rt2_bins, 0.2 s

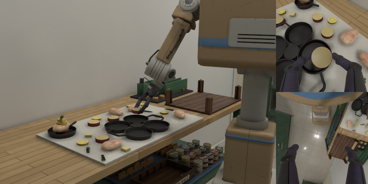R 282 29 536, 0 0 -100, 0 100 0, 126, tips 0 -74 146, 0 74 147. L 57 547 69, -40 49 -78, 78 63 0, 53, tips 0 35 146, 0 -35 146. Base. Camera -1359 -126 544, 88 42 -24, 43 -90 0

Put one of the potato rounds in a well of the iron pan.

0 128 128 128 128 128 128 0 128 128 128 128 128 128 112 125 115 128 128 142 178 128 128 128 128 128 128 128 128 128
